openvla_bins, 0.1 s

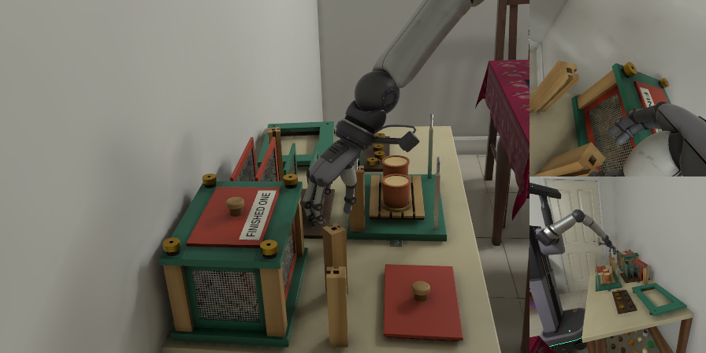R 111 58 994, 9 89 44, -89 27 -37, 42, tips 12 12 105, 20 66 106, 5 67 106, -8 34 55. Base. Camera 661, -9 -89 -44

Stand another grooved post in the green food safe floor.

128 129 129 128 128 128 132 128 128 128 128 128 128 128 128 128 128 128 128 128 128 128
